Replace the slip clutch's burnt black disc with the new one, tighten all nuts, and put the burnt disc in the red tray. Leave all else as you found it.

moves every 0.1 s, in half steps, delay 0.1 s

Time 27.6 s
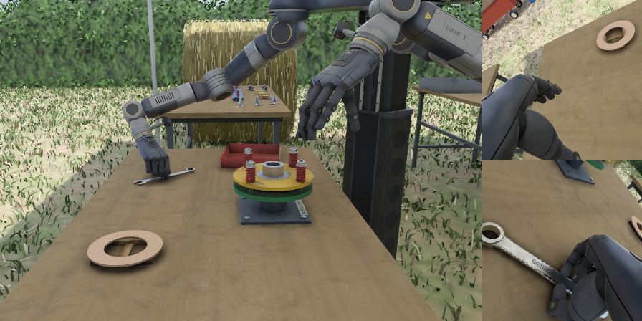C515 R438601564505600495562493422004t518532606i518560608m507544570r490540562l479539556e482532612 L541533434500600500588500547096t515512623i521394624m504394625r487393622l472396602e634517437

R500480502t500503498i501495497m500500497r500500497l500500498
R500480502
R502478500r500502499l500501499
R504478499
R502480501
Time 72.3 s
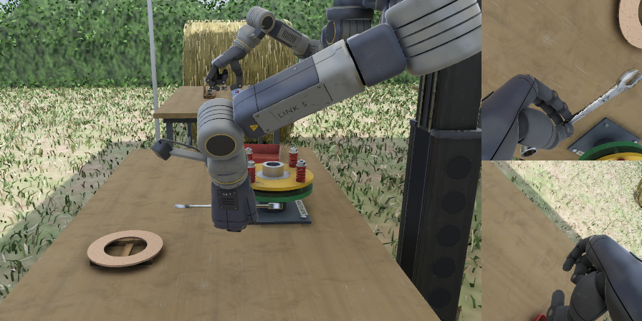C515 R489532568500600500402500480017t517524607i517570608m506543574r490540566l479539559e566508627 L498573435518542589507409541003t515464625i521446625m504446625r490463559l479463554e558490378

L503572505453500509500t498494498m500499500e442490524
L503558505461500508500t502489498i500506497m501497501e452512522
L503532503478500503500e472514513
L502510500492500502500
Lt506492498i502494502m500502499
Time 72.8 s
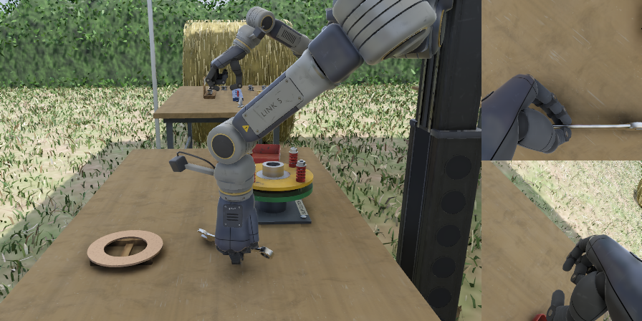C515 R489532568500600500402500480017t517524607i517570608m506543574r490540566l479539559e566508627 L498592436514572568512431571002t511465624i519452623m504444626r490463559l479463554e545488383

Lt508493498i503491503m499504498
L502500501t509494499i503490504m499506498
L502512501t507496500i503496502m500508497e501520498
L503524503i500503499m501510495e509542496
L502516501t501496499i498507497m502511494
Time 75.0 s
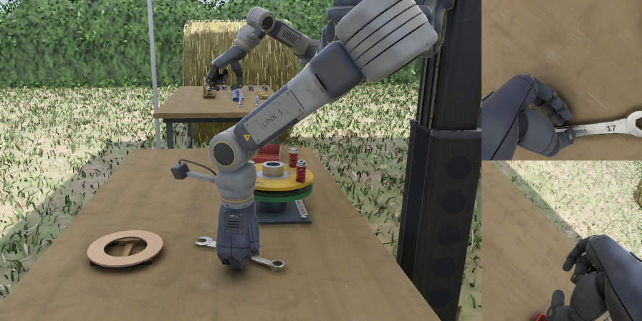C515 R489532568500600500402500480017t517524607i517570608m506543574r490540566l479539559e566508627 L499595436514573567512432572011t516471624i521444625m505445626r490463559l479463554e546493383

L502498501484500504500m498495499e478490512
L505496503468500506500m498495501e467490518
L503494505463500507500m499497503
L502494508461500508500m501502502e454500530
L502494508461502508500t499500500e463524525
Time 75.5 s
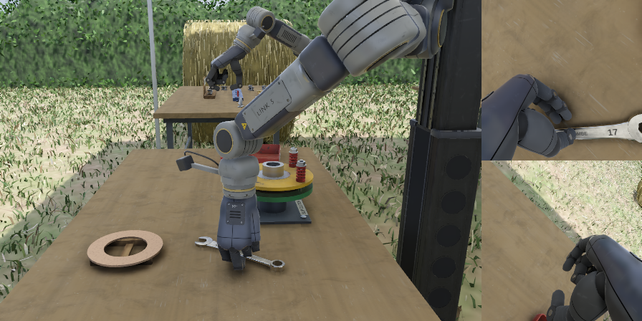C515 R489532568500600500402500480017t517524607i517570608m506543574r490540566l479539559e566508627 L499595436511585551514448584013t516471624i521444625m502440625r490463559l479463554e539490386

L501494506465502507500m501503499e471538524
L503496503479500505500i500500501m501502499
hold
hold
hold
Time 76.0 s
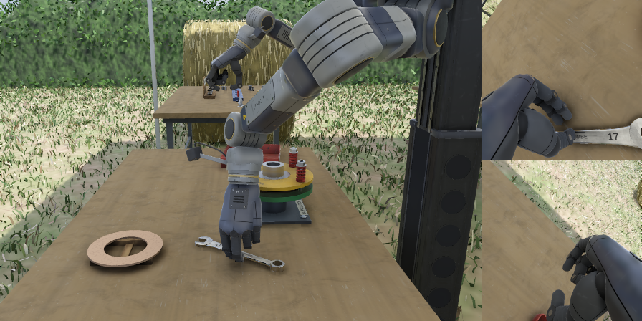C515 R489532568500600500402500480017t517524607i517570608m506543574r490540566l479539559e566508627 L499594436507596528517471594012t515471624i521444626m504444625r490463559l479463554e533495391

L498484482
L494464468
L496440468
L499418478
L500404484e528438487
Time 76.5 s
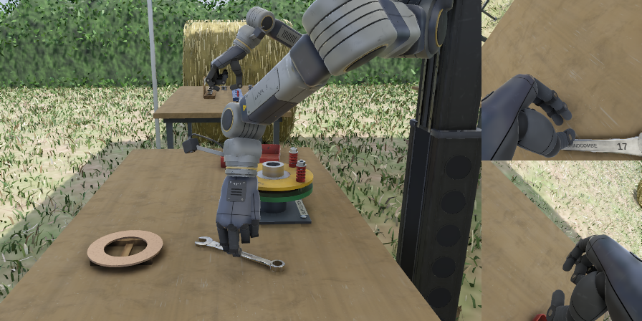C515 R489532568500600500402500480017t517524607i517570608m506543574r490540566l479539559e566508627 L498587431507596529517471594011t515471624i521444626m504444625r490463559l479463554e537490388

L500398490e525432494
L499394496e531450490
L500394502500502498500e533486484
L500402502498516500500e530498487
L499414502494532501500e524502488
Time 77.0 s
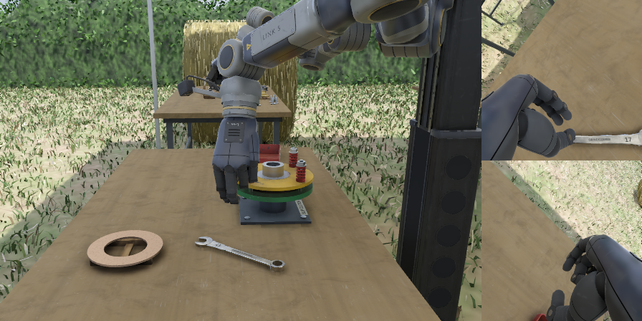C515 R489532568500600500402500480017t517524607i517570608m506543574r490540566l479539559e566508627 L497558429507596528518471594011t515471624i521444626m504444625r490463559l479463554e546476384

L497440505491548504500e518502491
L494466508491558504500e515506492
L494482508491562506500e520518489
L494490508492562508500e527518485
L496492507492562510500e532508488
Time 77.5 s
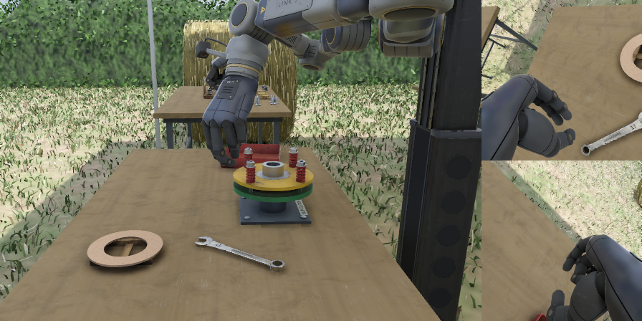C515 R489532568500600500402500480017t517524607i517570608m506543574r490540566l479539559e566508627 L496544430514598516559479578011t515471624i521444626m504444625r490463559l479463554e552477381

L496490507492562510500e538502487
L498490507495562512500e548502486
L498490507497562511500e554508485
L498492507499562513500e557516488
L497492505499560513500e561516487
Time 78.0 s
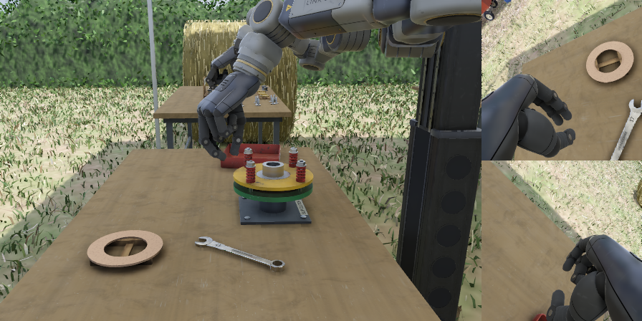C515 R489532568500600500402500480017t517524607i517570608m506543574r490540566l479539559e566508627 L494542431509600502594490532011t515471624i521444626m504444625r490463559l479463554e564479377

L499492504501558512500e556516493
L499492504500550510500
L500494502499530506500
hold
hold
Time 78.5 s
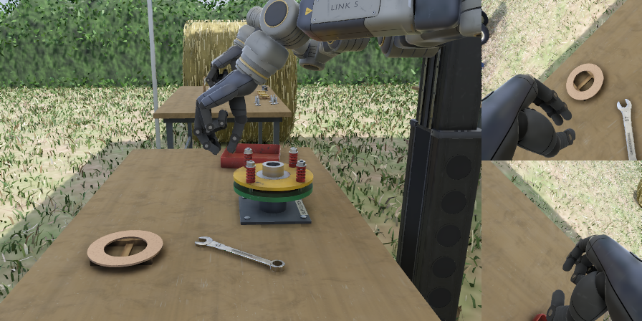C515 R489532568500600500402500480017t517524607i517570608m506543574r490540566l479539559e566508627 L493540433500600500599500485011t515471624i521444626m504444625r490463559l479463554e577482375

hold
R505502470500496502500t500502499i500498499 L517498475
R507508436500490502500t501504499i501495498m500500498r500500499l500500499e454496491 L532494447
R509512411500484502500t500501499i500498499m501500500r500499500l501500500e437494487 L549492420
R509512403500482502500t500503499i500497499m500500499r500500499l500500499e427496481 L556492410
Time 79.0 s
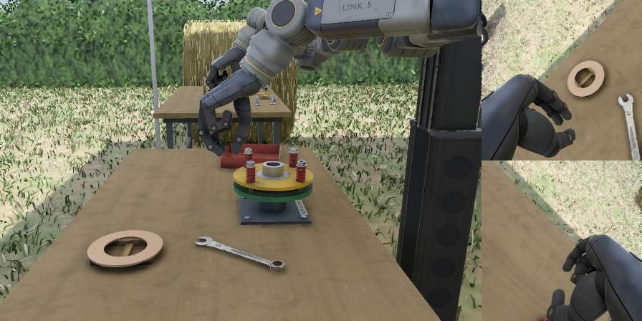C515 R489533561500600500403500477014t517526606i517568607m506543574r490540566l478539559e561508626 L496539427500600500599500485011t515471624i521444626m504444625r490463559l479463554e585483375

R508508430498488500500t500499501i500501501m500500501r500500501l500500501e444498481 L542494434
R504504466498494500500t500499501 L521496468
R502502483500496500500 L511498485
R503502485500496500500 L511498485
R504502483 L512498483
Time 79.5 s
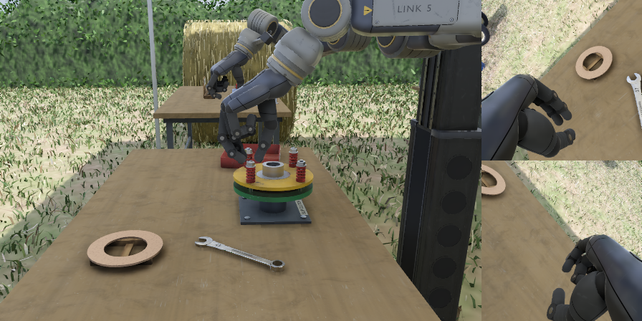C515 R491535545499600500406499467014t517527606i518567608m506543574r490540566l478539560e548507622 L504538412500600500599500485011t515471624i521444626m504444625r490463559l479463554e603485379

R504502483499496502500 L514496482
R504502483 L514496482500502500500e514520505
R504502483500496500500 L509496487e505594503
R504502481 L510498483e487662514
R502502481500498500500 L513500478500498500500e489634521
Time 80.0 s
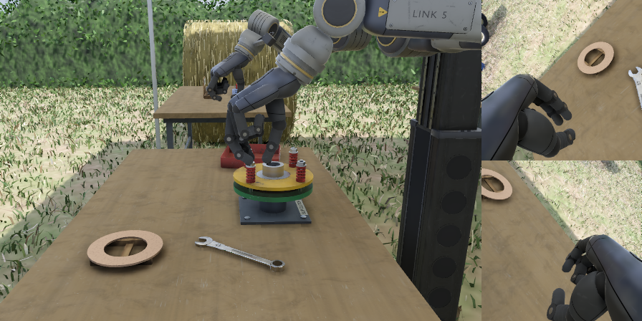C515 R491536540498600500407498463014t517526606i518567608m506543574r490540566l478539560e545507620 L507537407500600500599500484011t515471624i521444626m504444625r490463559l479463554e607495380

R502500483500496500500 L515500478e498566519
R505504468500492500500 L523494468e495564524
R508508440499490502500 L538492443e485600541
R507510420499486502500 L548494425e480596544
R508512407499484502500 L553494413e482566535
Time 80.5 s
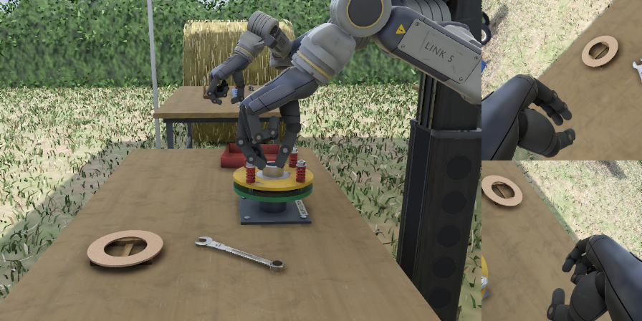C515 R492538531498600499409498458014t517526606i518567608m506543574r490540566l478539560e536507616 L513537398499600500599501485011t515471624i521444626m504444625r490463559l479463554e605524388

R510514397499482502500 L557492406e485538522
R511514392499480502500 L550492420e490516509
R511514392499480502500 L537492442e494502499
R509514395498480500500 L521494468e497498497
R509514395498480500500
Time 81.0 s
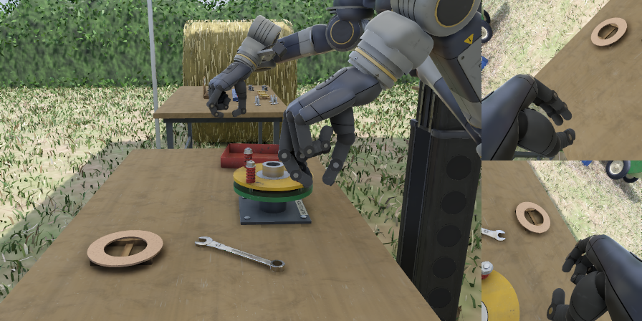C515 R493542502497600498418496443014t517526606i518567608m506543574r490540566l478539560e516507596 L526535376499600501599501485011t515471624i521444626m504444625r490463559l479463554e602535394

R509516395499482502500e460502411
R509514395497482503500e468500411
R509512395497480503500e476502411
R509514395497480503500e483500412
R508518397496480501500
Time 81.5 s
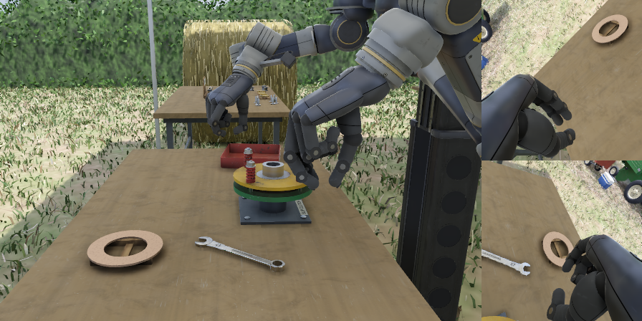C515 R495546472496600497430495429014t517526606i518567608m506543574r490540566l478539560e505508570 L526535374500600500599500485011t515471624i521444626m504444625r490463559l479463554e602535394

R507522402498482500500
R507540418499486502500
R505560437497488503500e509524451
R504576464496492501500e512532472 L503498503
R501582487e514540490
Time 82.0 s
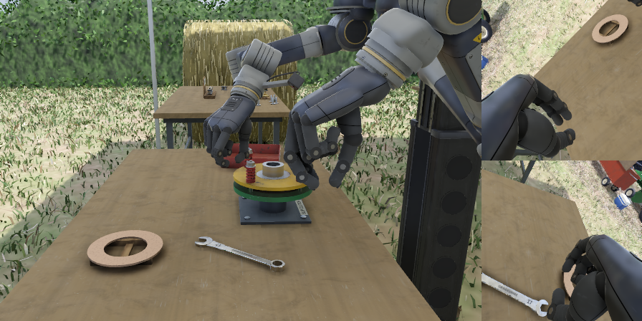C515 R497557446496600496442494419014t517526606i518567608m506543574r490540566l478539560e505511549 L526535374500600500599500485011t515471624i521444626m504444625r490463559l479463554e602535394

R500584500e516544498
R500584502e518542498
R500582502e518540498
R503582503e519538495
R503574503
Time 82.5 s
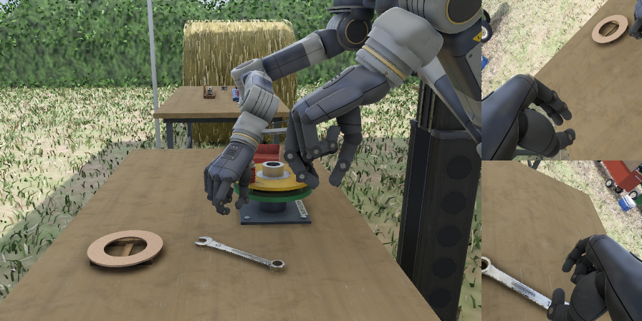C515 R496580444496600495443493418014t517526606i518567608m506543574r490540566l478539560e509522547 L526535374500600500599500485011t515471624i521444626m504444625r490463559l479463554e602535394

R500562502
R501536504
R501510504
hold
hold
